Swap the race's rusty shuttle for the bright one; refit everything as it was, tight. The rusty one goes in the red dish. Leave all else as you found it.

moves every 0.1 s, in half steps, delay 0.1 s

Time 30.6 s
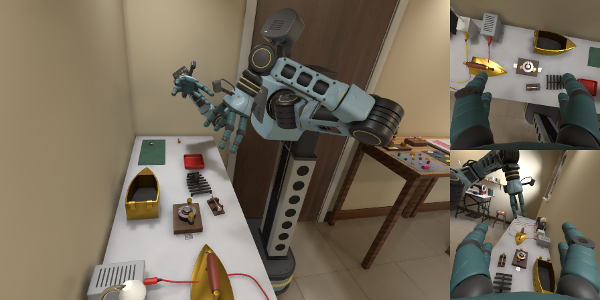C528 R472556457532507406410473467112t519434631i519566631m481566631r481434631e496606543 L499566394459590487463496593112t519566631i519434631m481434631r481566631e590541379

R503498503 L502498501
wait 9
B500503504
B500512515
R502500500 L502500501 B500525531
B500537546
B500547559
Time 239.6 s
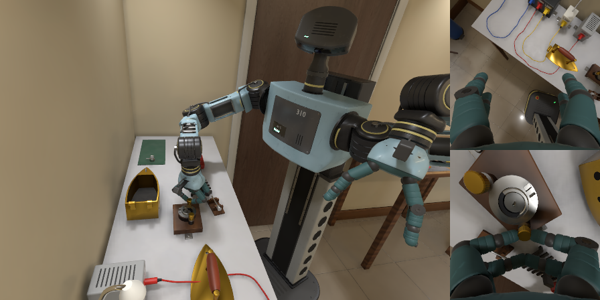C528 R482636407507599512413500549011t519486607i519513608m481505603r481495603e474586477 L566566325469590470426496567112t519566631i519434631m481434631r481566631e655542351

R516496482500642500500t500499500i500501500m500501500r500499500
R506498492500562500500t500497500i500503500m500503500r500497500
R497498505500470500500t500495500i500504500m500504500r500495500
R489500515500396500500t500495500i500505499m500509502r500491502
R486498518500362500500t500497501i500504500m500510504r500490504
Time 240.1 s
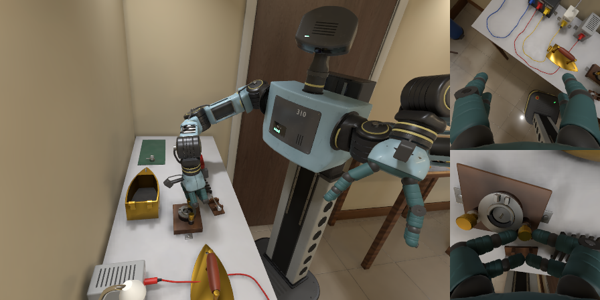C528 R483635405511599507447500585020t519482608i519517609m481509604r481491604e476589478 L566566325469590470426496567112t519566631i519434631m481434631r481566631e655541351

R481500517500350500500t500500501i500502501m500508505r500492504
R478498513500348500500i500500501m500505504r500495503
R475500508500348500500m500503502e487468497
R476498502500348500500r500498501e485466499
R476498495500346500500e486466503
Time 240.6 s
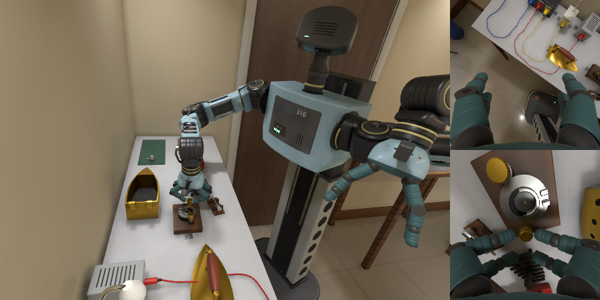C528 R479636408500599513400500500023t519481609i519520609m481518609r481482608e474584477 L566566325469590470426496567112t519566631i519434631m481434631r481566631e655541351

R478498493500346500500e488470503
R481498488500346500500e491474504
R484500485500348500500e491476506
R489498480500348498500e493478506
R493500479500348500500e494480508
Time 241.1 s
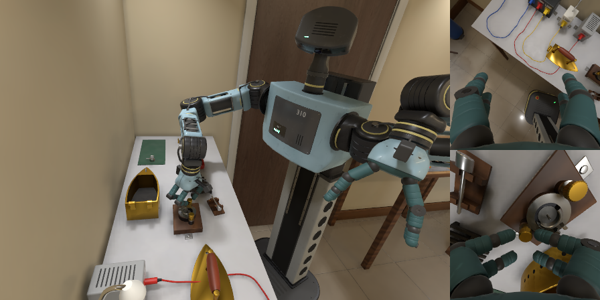C528 R475636405489599506451500413023t519481609i519519609m481519609r481481609e471578477 L566566325469590470426496567112t519566631i519434631m481434631r481566631e655542351

R499498478500348500500e494480508
R503500479498346500500e494482510
R508498480498346500500
R514498480500346500500
R519498483500348500500
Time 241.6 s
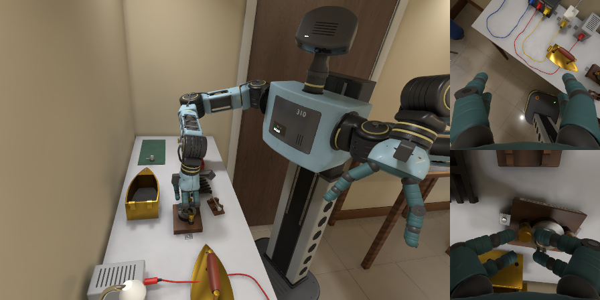C528 R475636400489599493552500414023t519481609i519519609m481519609r481481609e470574479 L566566325469590470426496567112t519566631i519434631m481434631r481566631e655541351

R522498487500348500500
R523498495498348500500
R524500498498346500500t500505500i500495500m500495500r500505500e497488503
R526500504498346499500
R522500507500354500500t500505500i500495500m500495500r500505500
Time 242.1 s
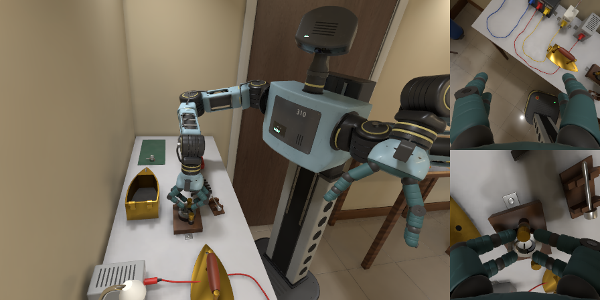C528 R479636397500599487600500503018t519483609i519517609m481517609r481483609e469572480 L566566325469590470426496567112t519566631i519434631m481434631r481566631e655541351

R518498508500394500500t500499500i500495500m500495500r500505500
R512498506500440500500i500500499m500495500r500505500
Ri500500499m500495500r500505500
Rm500495500r500505500
Rm500495500r500505500
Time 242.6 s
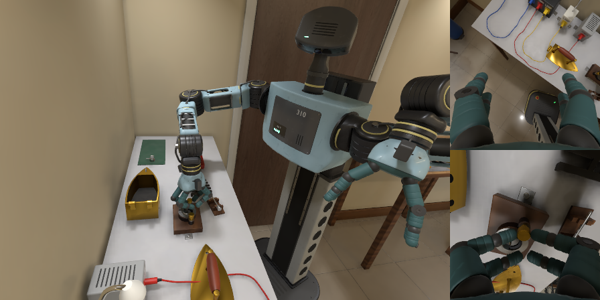C528 R482635398508599490583500557017t519482610i519515609m481510609r481490609e469571479 L566566325469590470426496567112t519566631i519434631m481434631r481566631e655542351

Rm500495500r500505500
Rt500505497i500494496m500495496r500505496
Rt500513490i500482486m500485485r500515485
Rt500518483i500475474m500479473r500521473
Rr500521475
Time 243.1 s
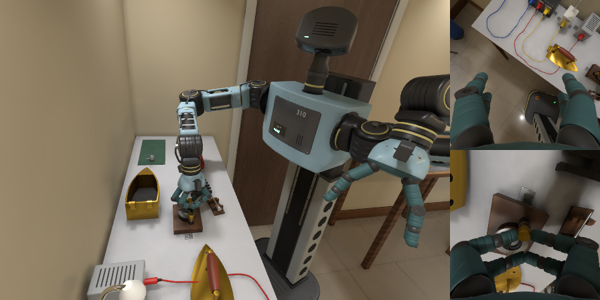C528 R482636398508599490582499557011t519485608i519513608m481505607r481495607e469571479 L566566325469590470426496567112t519566631i519434631m481434631r481566631e655542351

Rt500518484i500476473m500479475r500522475
Rt500518483i500475471m500478473r500522473
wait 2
R492496500500548500500
R483496498500598500500
R477496499500638500500e500502502
R474496502500654502500e500502502
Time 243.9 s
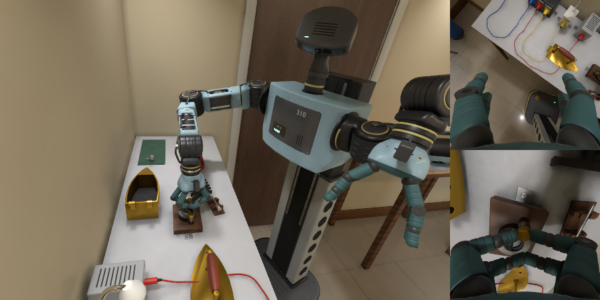C528 R481636397506599489592499540010t519486607i519512607m481504606r481496606e469572480 L566566325469590470426496567112t519566631i519434631m481434631r481566631e655542351

R473496508500658502500e500502502
R475496514500660502500e501506498
R478496520500662500500e503510495
R483496524500662500500e504512491
R488496529500662502500e504514493
